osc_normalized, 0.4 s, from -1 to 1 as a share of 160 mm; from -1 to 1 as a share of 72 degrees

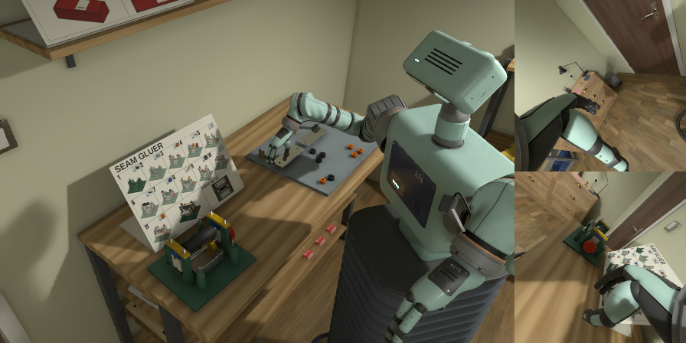R 281 -417 175, 0 1 -100, 94 34 1, 36, tips 13 15 104, 20 64 105, 6 64 105. L 317 391 476, 0 0 -100, -94 -34 0, 81, tips 13 10 103, 18 -89 104, 3 -90 105. Base. Camera 608 659 992, -18 -77 -61, -97 23 0

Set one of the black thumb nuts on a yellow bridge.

[-0.434, -0.350, -0.219, 0.002, -0.003, -0.062, 0.09, 0.000, 0.000, 0.000, 0.000, 0.000, 0.000, 0.000, 0.000, 0.000, -0.004, 0.001, 0.001, 0.000, 0.000, 0.000, -1.00, 0.000, 0.000, 0.000, 0.000, 0.000, 0.000, 0.000, 0.000, 0.000, 0.000, 0.000, 0.000]
